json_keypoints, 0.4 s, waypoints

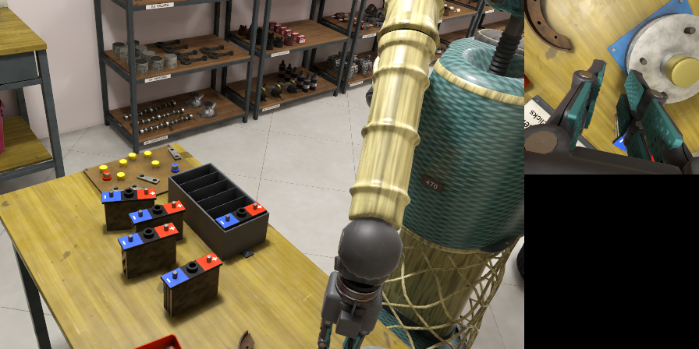R 743 120 155, -1 -1 -100, -52 86 -1, 25. Base. Camera 1235 328 835, -63 -53 -57, -70 71 11
{"arm": {"points": [744.2, 122.1, 275.1, 755.0, 101.1, 155.3, 731.7, 139.8, 154.9]}, "base": [0.0, 0.0, 0.000]}

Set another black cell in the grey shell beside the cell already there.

{"arm": {"points": [781.8, 215.0, 269.8, 788.9, 193.2, 149.9, 774.0, 235.9, 149.7]}, "base": [0.4, 0.0, 0.000]}
